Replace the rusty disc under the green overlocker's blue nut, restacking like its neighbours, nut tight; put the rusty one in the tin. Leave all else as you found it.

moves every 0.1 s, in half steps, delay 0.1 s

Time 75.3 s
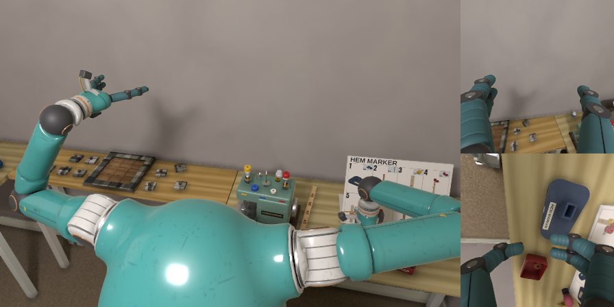C536 R592726439508600504519495598037t500472629i512526631m488526631e620641374 L420604481540506591592502460126t500575645i512426647m488426647e356664429

R395500517497522507500
R393504518497524507500
R397508517499524506500
R407522515499524506500
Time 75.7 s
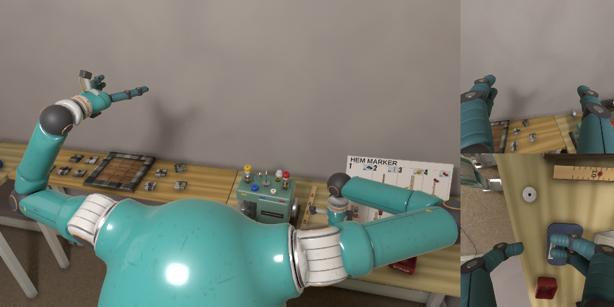C536 R572727442504600502533497594037t500472629i512526631m488526631e617650387 L420605481540506591592502460126t500575645i512426647m488426647e356664429

R423536511497524507500
R452544507497518507500
R480542502499512504500e490524512
R496526501
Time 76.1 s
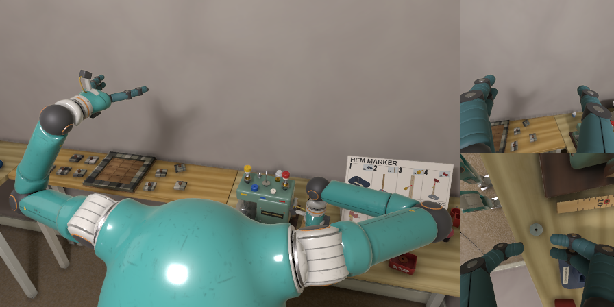C536 R561736444500600500547500588037t500472629i512526631m488526631e612659394 L420605481540506591592502460126t500575645i512426647m488426647e356664429

R498508500
hold
hold
R500514500
R500530498
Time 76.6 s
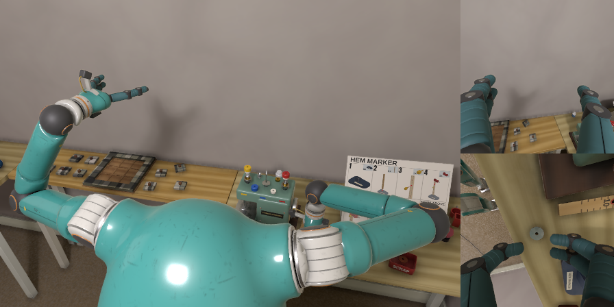C536 R560737444500600500547500589037t500472629i512526631m488526631e612660394 L420604481540506591592502460126t500575645i512426647m488426647e356664429

R498534498
R498530498
R500528498
R500524500
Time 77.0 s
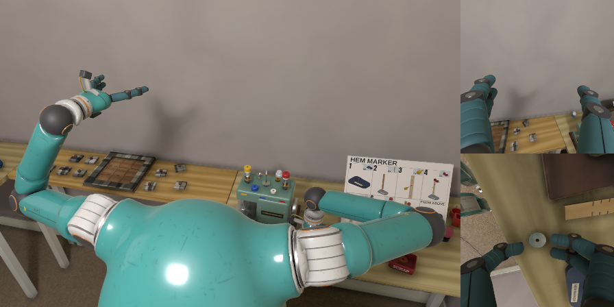C536 R560744444500600500547500589037t500472629i512526631m488526631e611664394 L420604481540506591592502460126t500575645i512426647m488426647e356664429

R500518500
R500512500
hold
Rm500501500
Rt500504500i500496500m500496500
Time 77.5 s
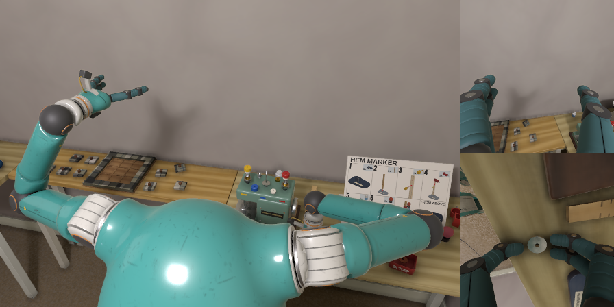C536 R560747444500600500546500589036t500472629i512526630m488526630e611665394 L420604481540506591592502460126t500575645i512426647m488426647e356664429

Rt500505500
hold
Ri500496501m500496501
Rt500502501i500496501m500496501
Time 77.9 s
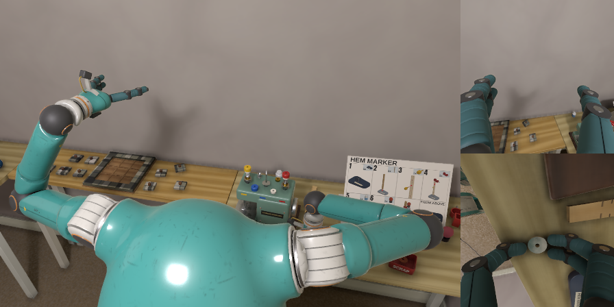C536 R560747444500600500546500589027t500477629i512521630m488521630e611665394 L420605481540506591592502460126t500575645i512426647m488426647e356664429

Rt500502501i500496501m500496501
Rt500503500i500495500m500495500
Rt500504500i500495500m500495500
Rt500504500i500495500m500495500
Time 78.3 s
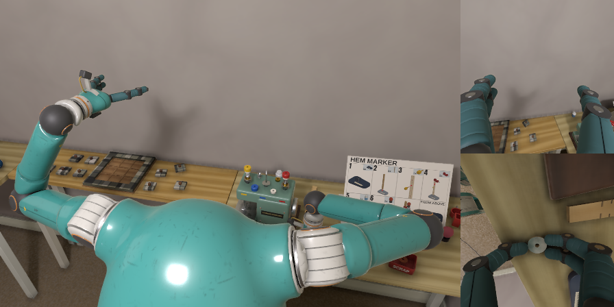C536 R560747444500600500546500589021t500479629i512517630m488516630e611665394 L420605481540506591592502460126t500575645i512426647m488426647e356664429

Rt500499500i500501500m500495500
Rt500500499i500499500m500500499
Rt500502498i500498499m500499499
hold
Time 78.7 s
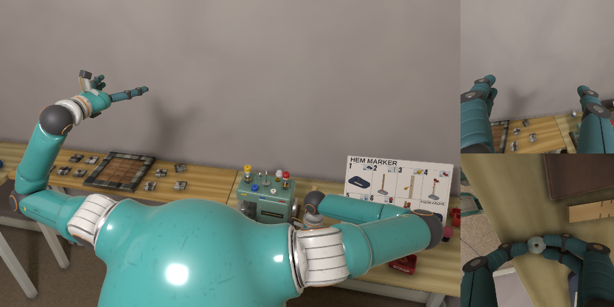C536 R560747444500600500546500589020t500479629i512516630m488515630e611665394 L420605481540506591592502460126t500575645i512426647m488426647e356664429

R500496498t500504499i500497499m500498499
R500488498
R500480502
R500474502m500497500
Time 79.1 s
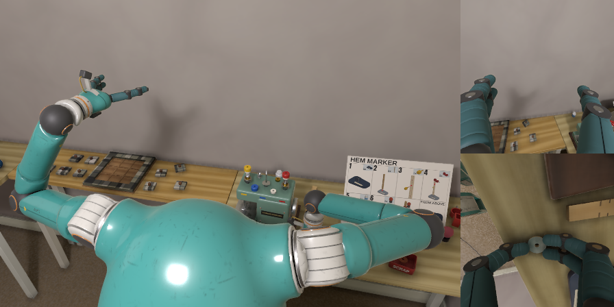C536 R560744444500600500547500589018t500480629i512516630m488515630e611664394 L420604481540506591592502460126t500575645i512426647m488426647e356664429

R498464500i500497499
R496454499500498500500t500503499
R486434503
R476418503500496500500e500460516
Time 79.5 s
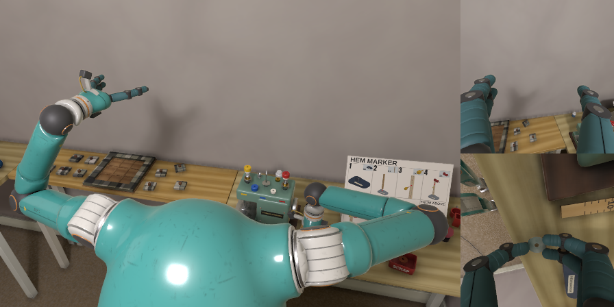C536 R558732444500600500545500589018t500480629i512515630m488514631e612659395 L420604481540506591592502460126t500575645i512426647m488426647e356664429

R464410504500494500500e495460526
R456408504500494500500e489464533
R452412505498494500500
R450410507
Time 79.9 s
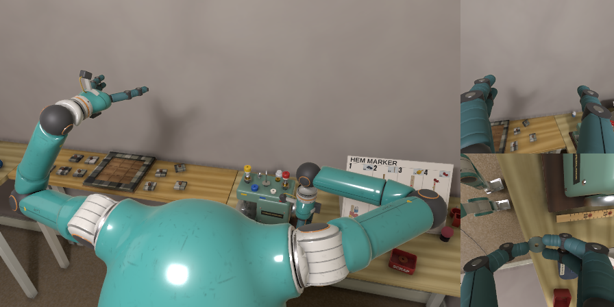C536 R550714445500600501542500591018t500480629i512515630m488514631e610651401 L420604481540506591592502460126t500575645i512426647m488426647e356664429

R449412511500496500500
R449414521500494500500
R451422539498494500500
R453434557498494500500
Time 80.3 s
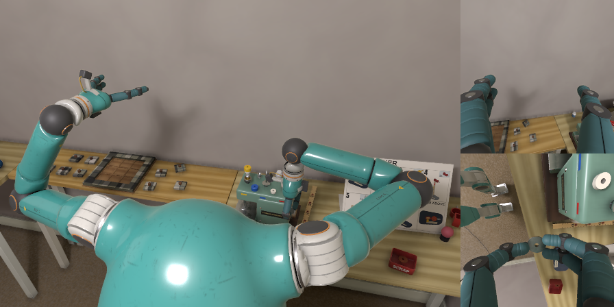C536 R539696450500600500538500592018t500480629i512515630m488514631e603645412 L420604481540506591592502460126t500575645i512426647m488426647e356664429

R459448575500494500500
R466460585500494500500
R471470592500496500500
R472476594500496500500
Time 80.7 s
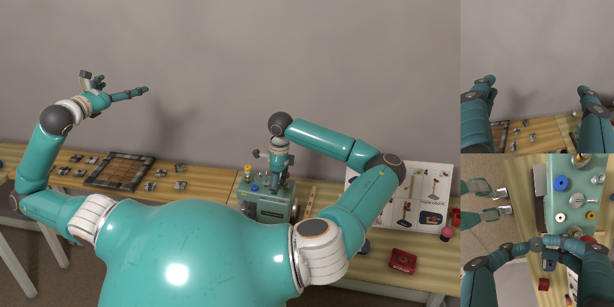C536 R531686467499600499535501594018t500480629i512515630m488514631e591642425 L420604481540506592592502460126t500575645i512426647m488426647e356664429

R475486592502494500500
R477494583502494500500
R484510559502496500500
R491520533e478500511
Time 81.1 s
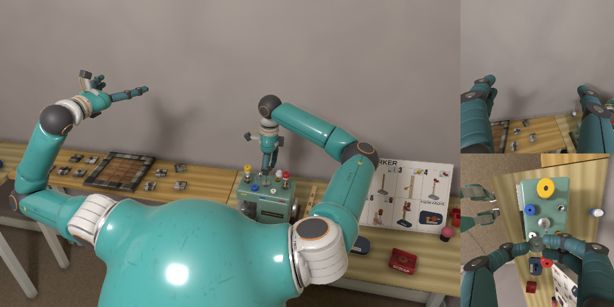C536 R526685484499600499531501595018t500480629i512515630m488514631e579641433 L420604481540506592592502460126t500575645i512426647m488426647e356664429

R499518513i500497499m500497498
hold
R500504500
hold
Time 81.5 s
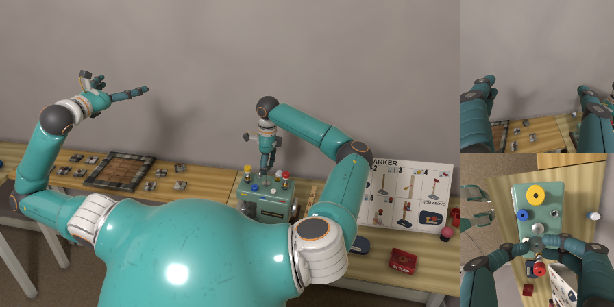C536 R526687486500600500531500595017t500480630i512515630m488514630e578641433 L420605481540506591592502460126t500575645i512426647m488426647e356664429

hold
R500504502
R503510503
R500512502
R500510500
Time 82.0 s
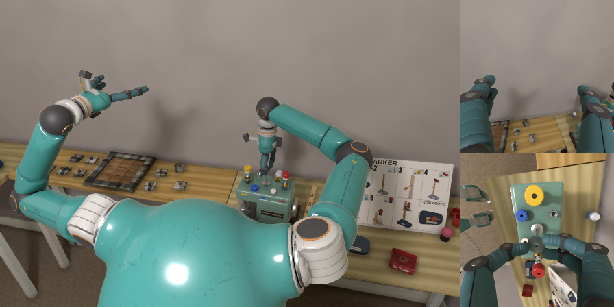C536 R526689487499600500531500595018t500480630i512515630m488514630e578642434 L420604481540506591592502460126t500575645i512426647m488426647e356664429

R500508500
R500510500
R500518500
R500528500
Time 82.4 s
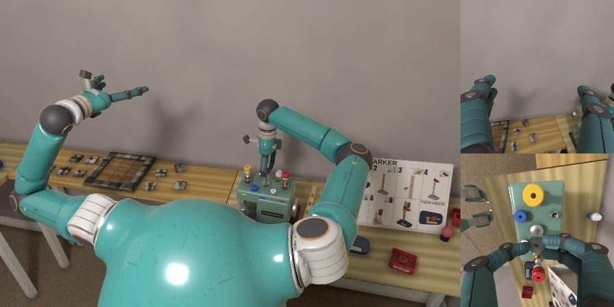C536 R526691487500600500531500595018t500480630i512515630m488514630e578643433 L420604481540506591592502460126t500575645i512426647m488426647e356664429

R500538500
R500542500
R500536500
R500528500
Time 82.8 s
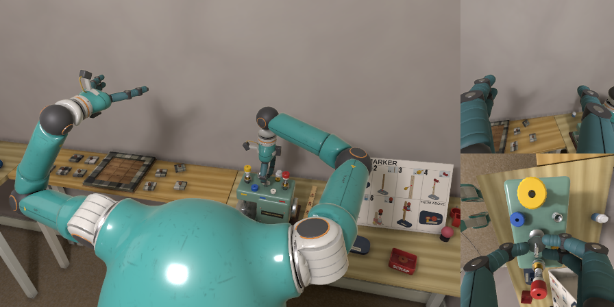C536 R526699487500600500531500595018t500480630i512515630m488514630e578648433 L420604481540506591592502460126t500575645i512426647m488426647e356664429

R500518500
R500512500i500498500m500498500
R500506500500502500500t500501500i500499500m500499500
Rt500499500i500501500m500501500
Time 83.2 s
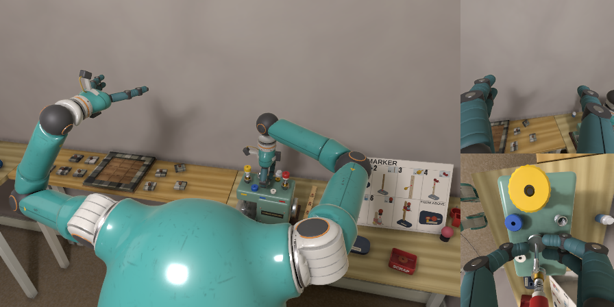C536 R526702487500600500531500595018t500480629i512515630m488514631e578649433 L420604481540506591592502460126t500575645i512426647m488426647e356664429

Rt500497500i500502499m500502499
R500500500500498500500t500496500i500504500m500504500
R500484500t500495500i500505500m500505500
R500464500t500495500i500508500m500509500
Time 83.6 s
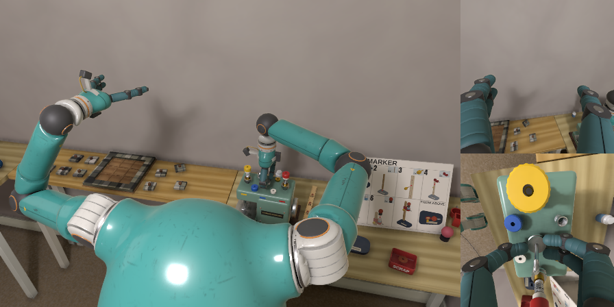C536 R526701487499600500531500595025t500476630i512518630m488517630e578649433 L420605481540506591592502460126t500575645i512426647m488426647e356664429

R500446500t500497500
R500440500i500505500m500505500
R502446500
R502460502t500505500i500496500m500496500
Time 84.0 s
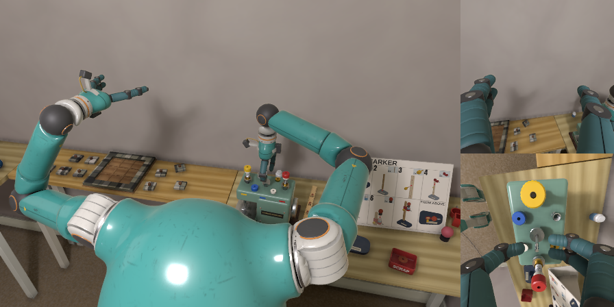C536 R526691487499600500531500595034t500473629i512524630m488524630e578643433 L420604481540506591592502460126t500575645i512426647m488426647e356664429

R510472506t500506499i500499500m500499500
R521482512t500505500i500497500m500497500
R535490519t500501500i500499500m500499500
R544498523t500501499i500498499m500498499e509488496
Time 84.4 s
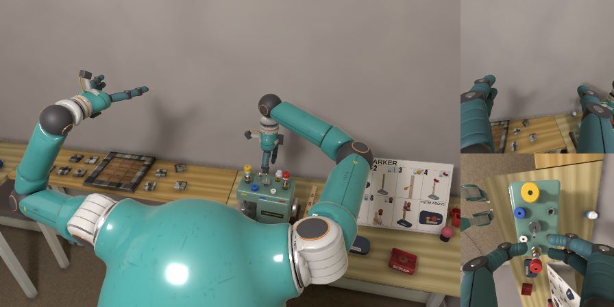C536 R531685489499600500531500595026t500479629i512522630m488522630e578641433 L420604481540506591592502460126t500575645i512426647m488426647e356664429

R540508522t500498500i500500501m500499500
R528516516t500501500i500498500m500498500
R514530507t500499500i500500501m500500501
R504540501t500502499i500498499m500498499
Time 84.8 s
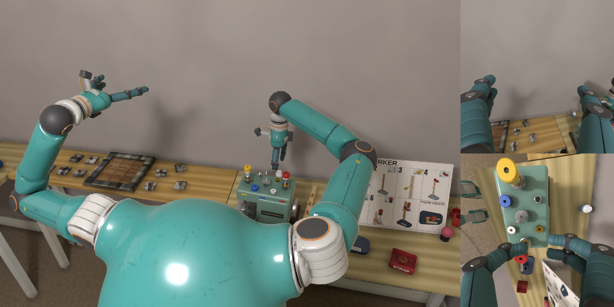C536 R537689492499600500531500595025t500478629i512521630m488520630e580641432 L420604481540506591592502460126t500575645i512426647m488426647e356664429

R500552500t500501500i500499500m500499500
R500560500t500503499i500498499m500498499
R500554500t500500501i500500501m500500501
R500540500m500501501
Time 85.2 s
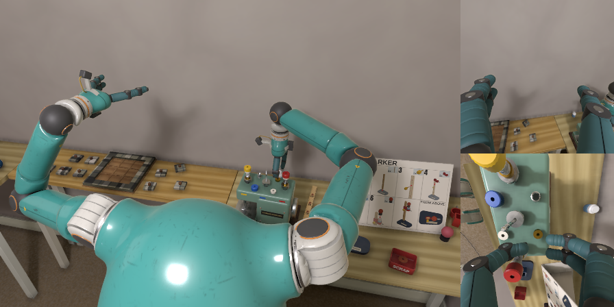C536 R537700492500600500531500595022t500480628i512520630m488519630e580647432 L420605481540506591592502460126t500575645i512426647m488426647e356664429

R500520498
hold
hold
hold
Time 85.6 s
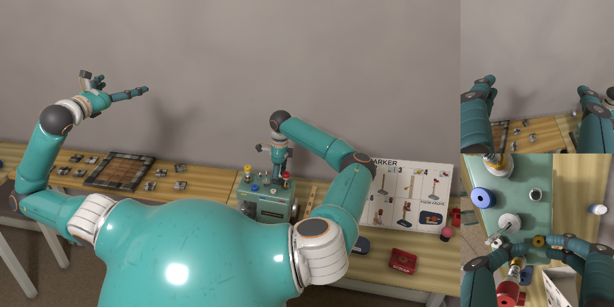C536 R537703492500600500531500595024t500479629i512520631m488520631e580649431 L420604481540506591592502460126t500575645i512426647m488426647e356664429

R500506502
R500512502
R500516500
R500516500
hold
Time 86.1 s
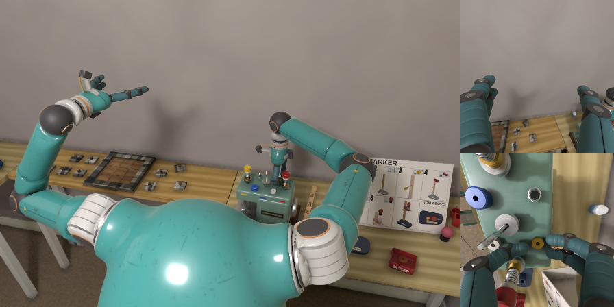C536 R537705493500600500531500595024t500479629i512520631m488520631e580650431 L420604481540506591592502460126t500575645i512426647m488426647e356664429

R500504500
Rt500504500i500495500m500496500
Rt500505500m500495500
Ri500494500m500495500
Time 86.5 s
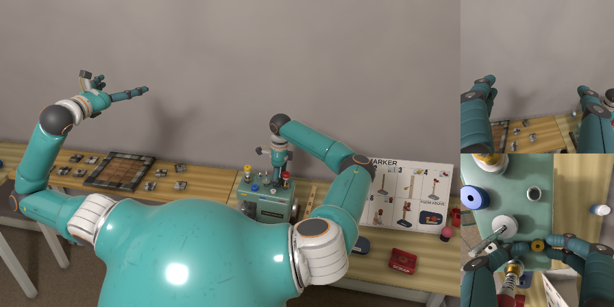C536 R537706493500600500531500595021t500481629i512519631m488519631e580650431 L420604481540506591592502460126t500575645i512426647m488426647e356664429

Rt500503500i500494500m500495500
Rt500503500i500494500m500495500
Ri500494500m500495500
Rt500498500i500500499m500495500
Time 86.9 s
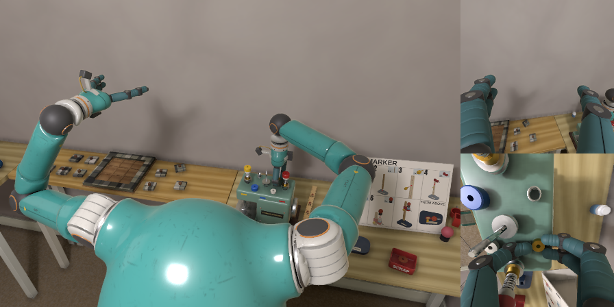C536 R537706493500600500531500595011t500485630i512512632m488512631e580650431 L420604481540506591592502460126t500575645i512426647m488426647e356664429

Rt500500499i500498499m500499500
Rt500502498i500497498m500499499
Rt500505497i500496498m500499498
R500496500t500504498
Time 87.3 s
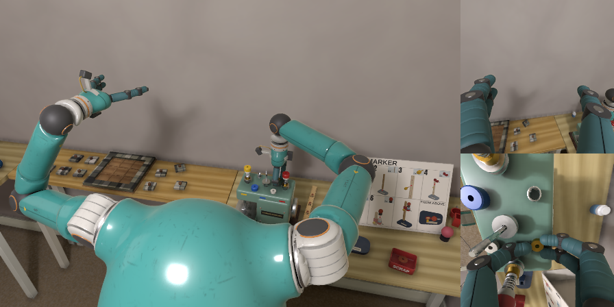C536 R537706493500600500531500595010t500484629i512512631m488511631e580650431 L420604481540506591592502460126t500575645i512426647m488426647e356664429

R500480500t500504499m500498499
R500456500i500496498
R500434500
R500424502e499456504
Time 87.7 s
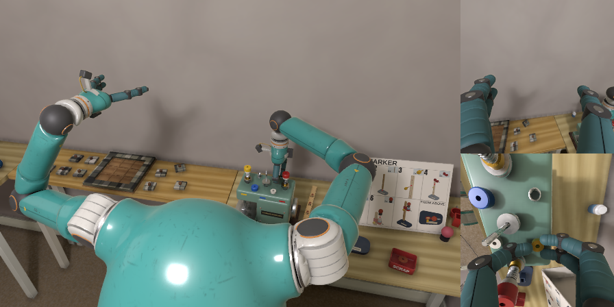C536 R537698492499600500531500595010t500485629i512512631m488511631e580647432 L420604481540506591592502460126t500575645i512426647m488426647e356664429

R500434502
R500452500
R489468494
R479478486
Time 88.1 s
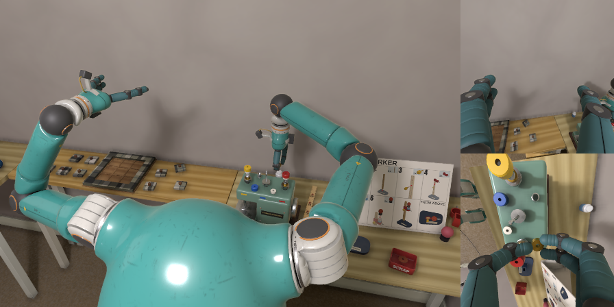C536 R537687492499600500531500595010t500485629i512512631m488511631e580640432 L420604481540506591592502460126t500575645i512426647m488426647e356664429

R463490480
R455498473
R460508476
R472514484
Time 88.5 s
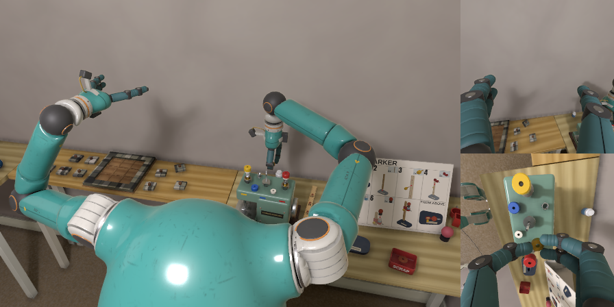C536 R528686487500600501531500595010t500485629i512512631m488511631e578640433 L420604481540506591592502460126t500575645i512426647m488426647e356664429

R484512491
hold
hold
hold
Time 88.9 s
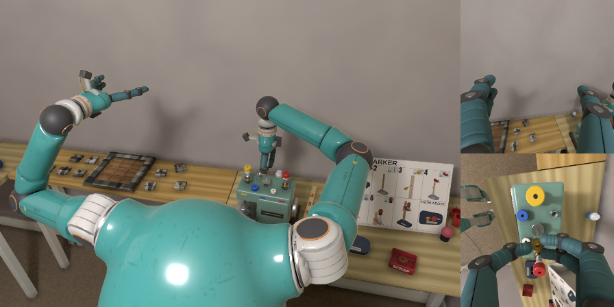C536 R526687486500600500531500595010t500485629i512512631m488511631e578641434 L420604481540506591592502460126t500575645i512426647m488426647e356664429

R502504500
R502508502
R502510502
R500508500
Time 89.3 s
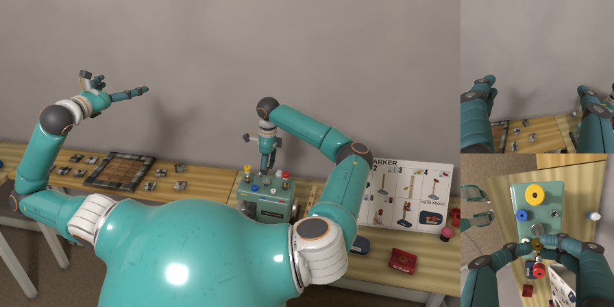C536 R526689486499600500531500595010t500485629i512512631m488511631e578642433 L420604481540506591592502460126t500575645i512426647m488426647e356664429

R500508500
R500512500
R500530500
R500542498
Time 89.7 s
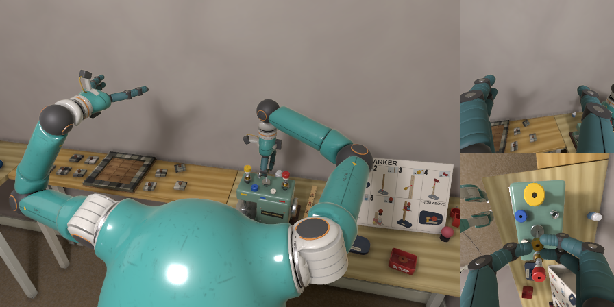C536 R526692486499600500531500595010t500485629i512512631m488511631e578644433 L420604481540506591592502460126t500575645i512426647m488426647e356664429

R500546498
R500540500
R500528500m500497498
R500514500t500502499i500497499
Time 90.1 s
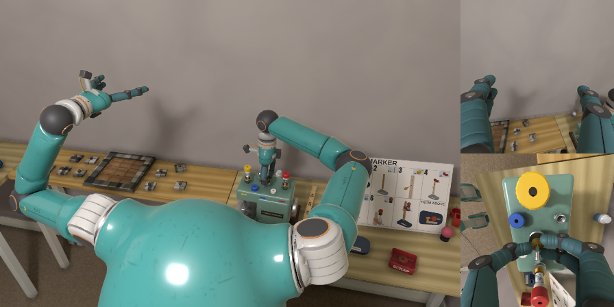C536 R526700486500600500531500595010t500485629i512512631m488511631e578649433 L420605481540506591592502460126t500575645i512426647m488426647e356664429

R500506500500502500500t500501500i500499500m500499500e502496500
Rt500499500i500501500m500501500
R502504500t500498500i500502500m500503500
R502500500500498500500t500496500i500504500m500504500
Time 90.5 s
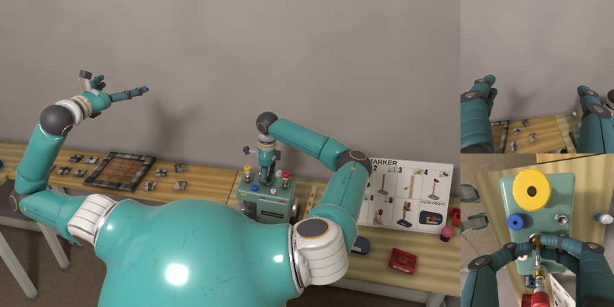C536 R526701486500600500532500595012t500484629i512513631m488512630e578648433 L420605481540506591592502460126t500575645i512426647m488426647e356664429

R500486500t500495500i500505500m500505500
R500466500t500494500i500507499m500507500
R500450500t500497500i500505499
R500444500
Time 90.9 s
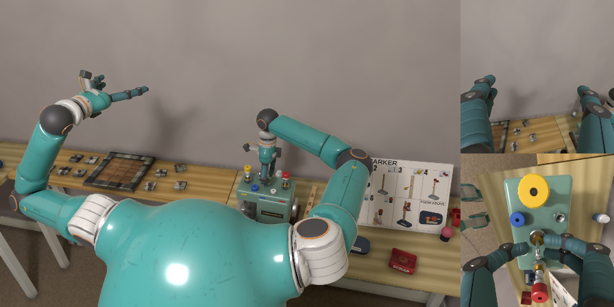C536 R526695486499600500531500595023t500479629i512519631m488518630e578645433 L420604481540506591592502460126t500575645i512426647m488426647e356664429

R500452500i500501500
R498464502t500502500i500499500m500499500
R494476511i500498500
R489482523
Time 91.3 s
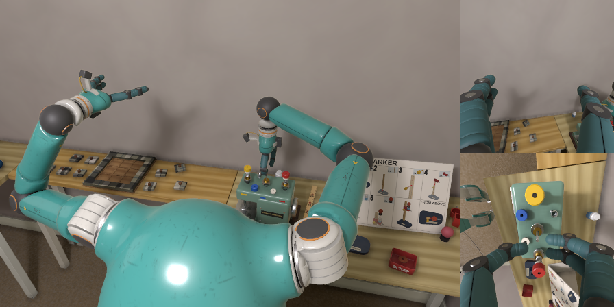C536 R526686487499600500531500595023t500480629i512519631m488519630e577641434 L420604481540506591592502460126t500575645i512426647m488426647e356664429

R483490534
R479498544
R480508541
R486516530
